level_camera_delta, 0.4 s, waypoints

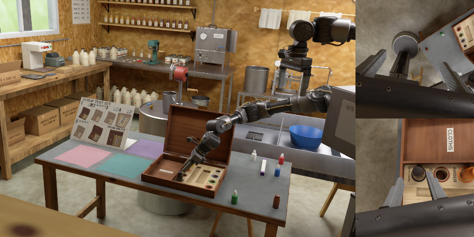R 88 814 1583, -57 82 8, 14 0 99, 45. L 435 271 1199, 0 100 0, -38 0 93, 110. Base. Camera 924, 2 32 95, 100 -6 0

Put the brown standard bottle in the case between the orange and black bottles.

R654491437501453499503 L500500500 B500500500
